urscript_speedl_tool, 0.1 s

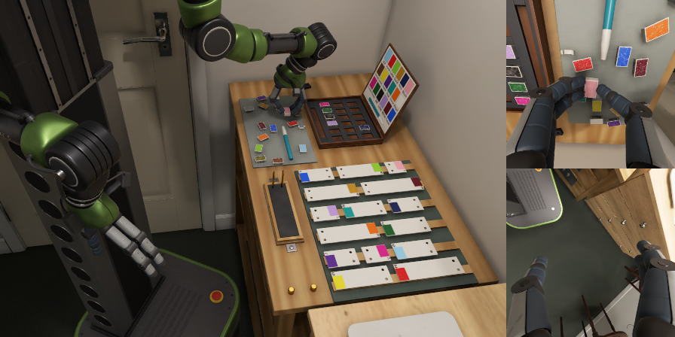R -208 664 434, 32 93 -17, 82 -36 -44, 126, tips 0 -75 146, 12 74 147, -12 74 147. L 123 837 1074, 1 100 1, -100 1 -9, 15, tips 0 17 145, 12 -15 146, -12 -16 146. Base. Camera 1708, 2 71 70, 100 -2 0

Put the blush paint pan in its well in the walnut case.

speedl(in_tool([0.000, 0.000, 0.000, 0.00, 0.00, 0.00]), a=5) # right
rq_move(0) # right
set_thumb([0.000, 0.000, 0.000]) # right
set_index([0.000, 0.000, 0.000]) # right
set_middle([0.000, 0.000, 0.000]) # right
speedl(in_tool([0.026, -0.159, -0.012, -0.04, 0.04, 1.09]), a=5) # left
rq_move(253) # left
set_thumb([0.000, 0.000, 0.000]) # left
set_index([0.000, 0.000, 0.000]) # left
set_middle([0.000, 0.000, 0.000]) # left
set_base([0.000, 0.000, 0.00])
